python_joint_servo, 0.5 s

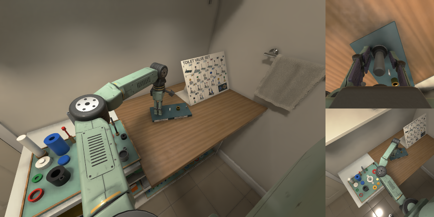R joints -5 100 92 75 80 91 65, 736 -332 846, 0 0 -100, 71 -71 0, 48. Torso joints 603. Base. Camera 228 -44 1342, 65 -40 -64, -52 -85 0
arm.servo_j([-0.084, 1.746, 1.609, 1.314, 1.393, 1.582, 1.130])
arm.gripper.move(0.048)
torso.move(0.603)
base.move(0.000, 0.000, 0.000)

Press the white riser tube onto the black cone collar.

arm.servo_j([-0.085, 1.768, 1.593, 1.304, 1.375, 1.605, 1.138])
